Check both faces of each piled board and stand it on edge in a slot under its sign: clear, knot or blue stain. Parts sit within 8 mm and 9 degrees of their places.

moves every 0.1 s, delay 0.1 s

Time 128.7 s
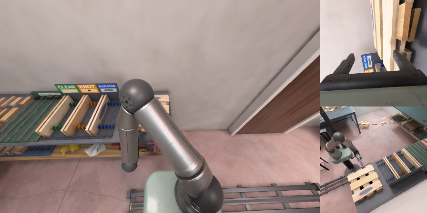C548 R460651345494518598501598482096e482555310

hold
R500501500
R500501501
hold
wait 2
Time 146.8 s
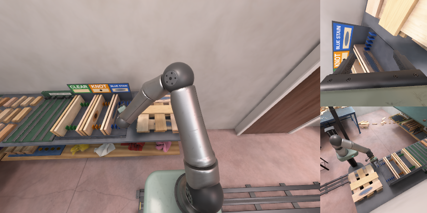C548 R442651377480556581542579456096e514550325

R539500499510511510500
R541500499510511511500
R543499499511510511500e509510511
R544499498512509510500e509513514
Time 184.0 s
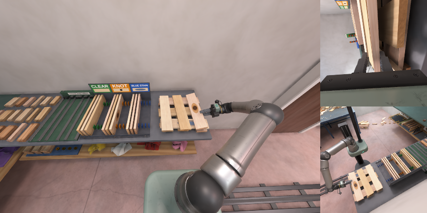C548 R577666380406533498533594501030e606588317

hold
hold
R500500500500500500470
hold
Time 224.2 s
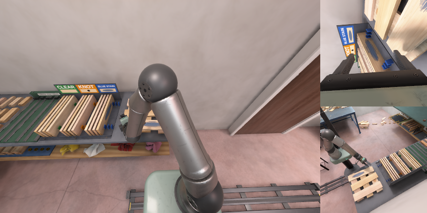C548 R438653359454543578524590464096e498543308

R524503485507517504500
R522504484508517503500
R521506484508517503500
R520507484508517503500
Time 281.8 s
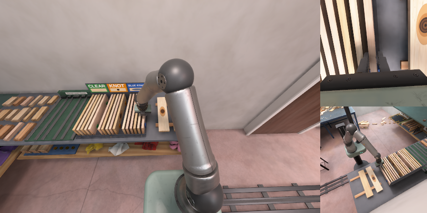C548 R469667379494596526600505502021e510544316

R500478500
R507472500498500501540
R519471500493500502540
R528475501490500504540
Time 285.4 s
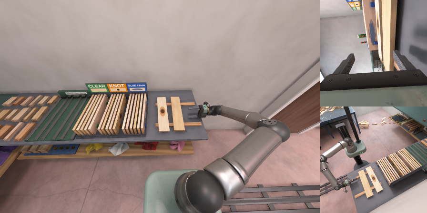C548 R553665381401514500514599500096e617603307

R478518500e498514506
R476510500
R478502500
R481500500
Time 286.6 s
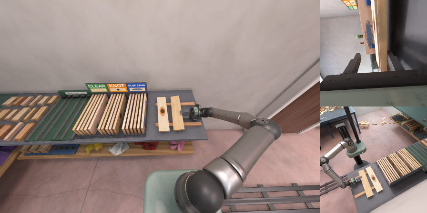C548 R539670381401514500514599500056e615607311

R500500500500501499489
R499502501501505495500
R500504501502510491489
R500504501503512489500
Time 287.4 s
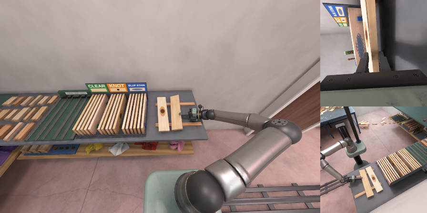C548 R538673382410535525536593500024e618597303

hold
hold
hold
R500500500500500500476
hold
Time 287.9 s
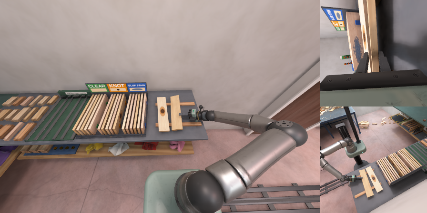C548 R539674382412538530540592500024e619595300

hold
hold
hold
hold
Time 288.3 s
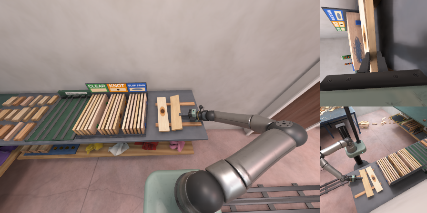C548 R538674382412537530539592499016e619595300

R500495500500499496500
R498489500500499493500
R495478500501500490500
R494468500501500487500
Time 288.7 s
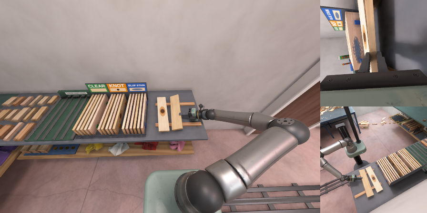C548 R538672382414542529544590499015e618590301

R490464500501499484500
R486464500501499482500
R483467499501500482500
R479471499500500482500
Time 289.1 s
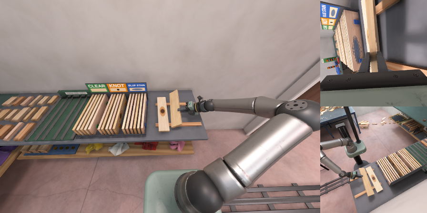C548 R534657382427561529564577500015e604563300

R474476500500500482500
R471480500501499482500
R471484499501499483500
R472488499500500484500
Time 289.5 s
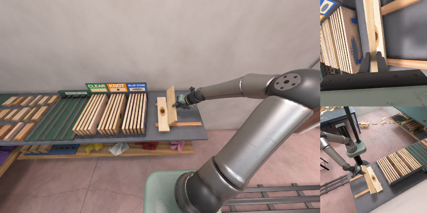C548 R523646382447579529583556499015e577540300

R474492499500500486500
R475494499501500488500
R477496500501500489500
R478497500501499490500
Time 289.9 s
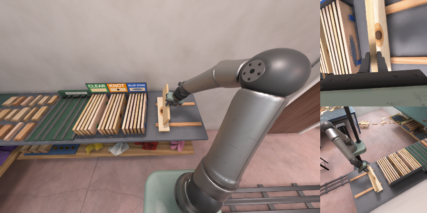C548 R512643381465589529593536499015e553531299

R478497500501499490500
R479498499500500490500
R478499499500500490500
R478499499501500490500
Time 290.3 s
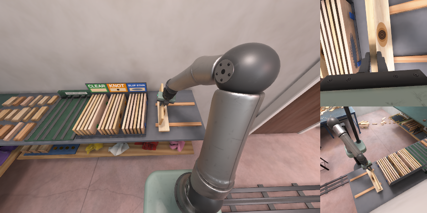C548 R502642381480594529598521499015e538529299

R478499499501500489500
R479499499501500489500
R485500500501499491500
R491499500501499494500
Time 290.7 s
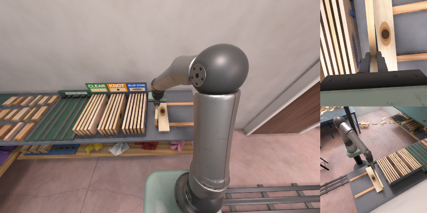C548 R493642381496596529600505499015e526530299

R496499500
hold
hold
R493498496499501500500
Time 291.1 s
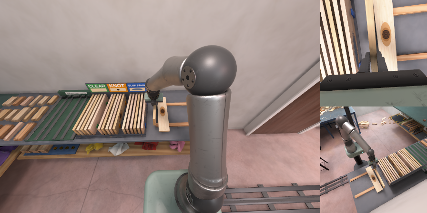C548 R490642381501596529600499500015e523530300

R484496491
R471494486499500500500
R460493483498500500500
R452494483
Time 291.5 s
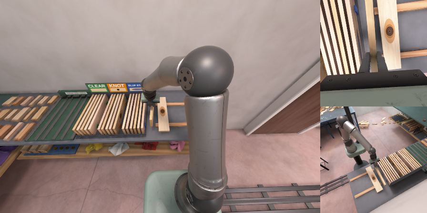C548 R483640377501596528600499499015e520530299

R449495485499500500500
R447496487
R447497489
R446497491500499500500
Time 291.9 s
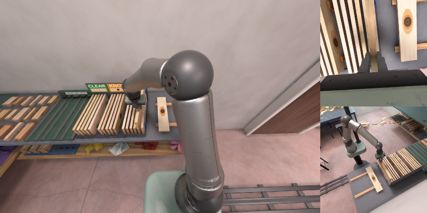C548 R461638371501597525600499498015e511533299

R446498493
R445499495500499501500
R445499496
R446500498501499502500
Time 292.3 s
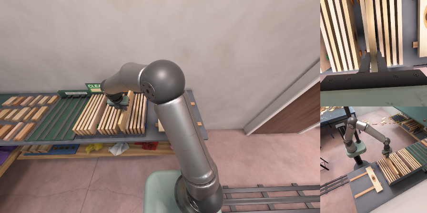C548 R441638368501597524600499499015e499539303

R445501500501499502500
R446501502501498502500e470528512
R446502504501498503500
R449503506501499504500
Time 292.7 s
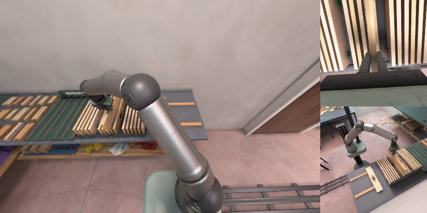C548 R416638367499597524600501500015e486550307

R451505508502499504500
R456508511502499504500
R462514514502499505500
R477527513
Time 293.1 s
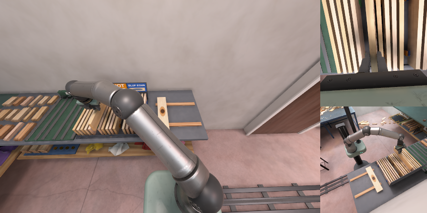C548 R392641371494596525600506503015e472567311

R491538510
R498537507
R500531505
R501525504
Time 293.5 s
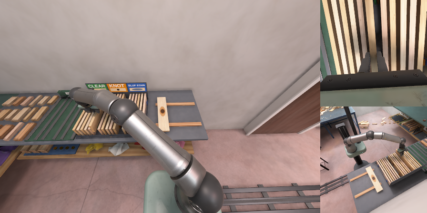C548 R386655375491596526600509503015e467579314

R501521503
R499516501500500499500
R499512500501500498500
R499509500501499497500
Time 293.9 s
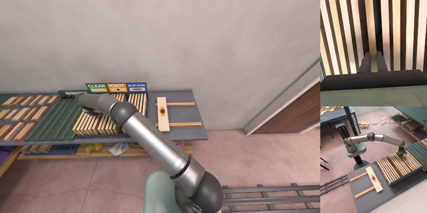C548 R386665376491596526600509503015e465585315

R499506500
R500504501500500499500
hold
hold
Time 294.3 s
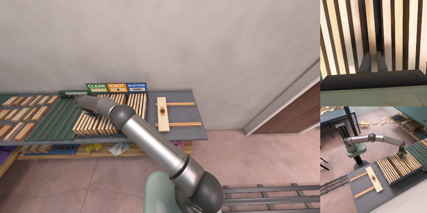C548 R385667376493596527600506503015e463588315

R500505500500500499510
R500505500500500499506
hold
R500496500
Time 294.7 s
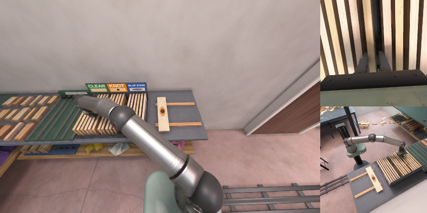C548 R385668376495596527600505503024e463589315

R500492500
R502482501499500501500
R506474502498499501540
R522473505493496502540
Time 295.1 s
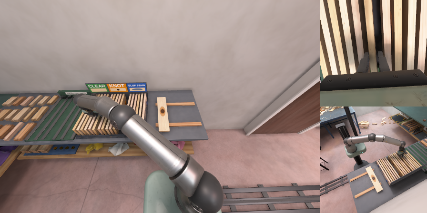C548 R385664376494596526600506503021e464587315

R539479507489494503540
R549484509488493505540
R550489508488493507533e553468526
R551493507488495509500
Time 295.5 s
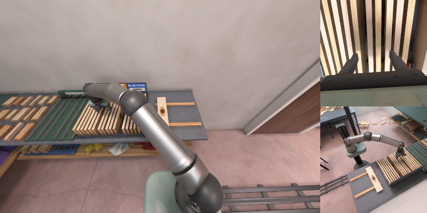C548 R400654379488598513599511510093e478572322

R552494507489496509500
R551495505490496510500
R551497505491496511500
R552498505492496512500
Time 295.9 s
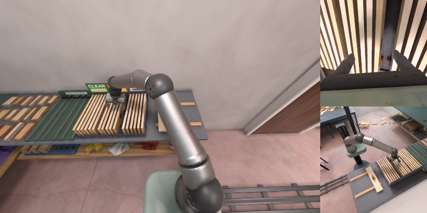C548 R422652382473596496595527514096e502562331

R551498504492497513500
R550500503493498513500
R551501503494499514500e563505509
R551501502494499515500
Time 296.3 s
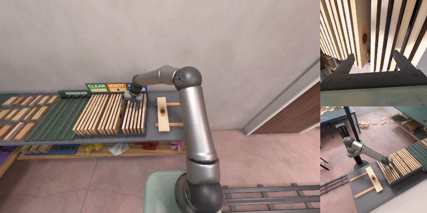C548 R442651383458590486589544515096e528559335

R551501502495499515500
R550502501496500516500
R551504500496501516500
R551505501497502517500
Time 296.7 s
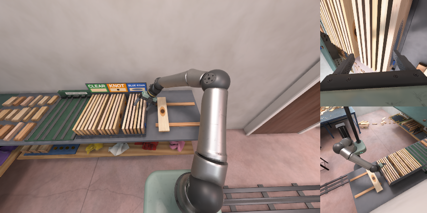C548 R464651384439577479576563512096e556564337

R550505500498502517500
R550506499498503517500e560535487
R550508498498504518500
R550510498499505518500
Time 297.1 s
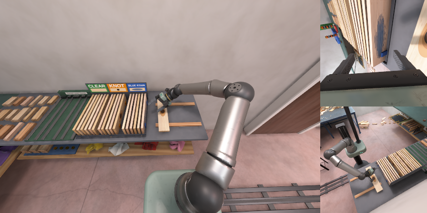C548 R489654384419555479555583507096e582577333

R548511497500506517500
R546512496500507517500
R544513495500507516500
R536512496500506514500
